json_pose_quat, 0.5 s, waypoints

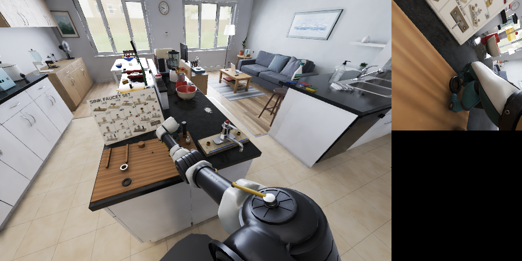R 659 -426 9, -11 -29 -95, 94 -34 0, 29, tips 16 16 108, 16 77 109, 7 44 74, -10 40 66, -21 39 59. Base. Head -42 38. Camera 59 -62 624, 58 -52 -63, -67 -74 0
{"arm": {"position": [0.659, -0.426, 0.009], "rotation": [0.088, 0.808, 0.568, -0.129], "gripper": 0.029, "thumb": [0.016, 0.016, 0.108], "index": [0.016, 0.077, 0.109], "middle": [0.007, 0.044, 0.074], "ring": [-0.010, 0.040, 0.066], "little": [-0.021, 0.039, 0.059]}, "base": [0.000, 0.000, 0.000], "head": [-0.733, 0.671]}

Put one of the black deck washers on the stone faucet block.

{"arm": {"position": [0.659, -0.426, 0.006], "rotation": [0.088, 0.809, 0.567, -0.129], "gripper": 0.024, "thumb": [0.016, 0.021, 0.106], "index": [0.017, 0.072, 0.107], "middle": [0.007, 0.043, 0.074]}}
